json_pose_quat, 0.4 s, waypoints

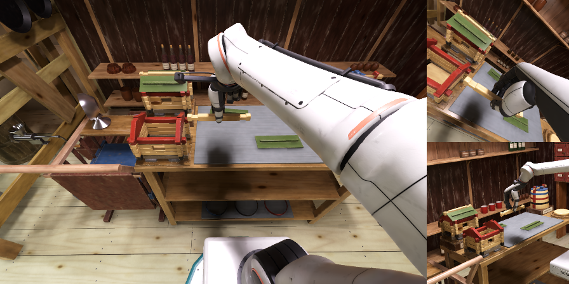R 508 133 237, 1 -1 -100, 100 0 1, 13, tips 21 50 176, 34 83 178, 9 83 178, -14 61 80, -31 59 72. Base. Camera 19 156 634, 67 -1 -74, -1 -100 0
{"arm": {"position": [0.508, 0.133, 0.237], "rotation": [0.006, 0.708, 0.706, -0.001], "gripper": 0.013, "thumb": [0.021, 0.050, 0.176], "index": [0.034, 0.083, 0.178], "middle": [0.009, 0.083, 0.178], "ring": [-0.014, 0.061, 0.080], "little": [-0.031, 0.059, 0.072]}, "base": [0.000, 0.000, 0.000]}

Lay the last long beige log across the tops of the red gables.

{"arm": {"position": [0.529, 0.276, 0.244], "rotation": [0.003, 0.707, 0.707, 0.000], "gripper": 0.000, "thumb": [0.023, 0.068, 0.171], "index": [0.032, 0.074, 0.175], "middle": [0.009, 0.074, 0.174], "ring": [-0.014, 0.061, 0.079], "little": [-0.030, 0.059, 0.073]}}
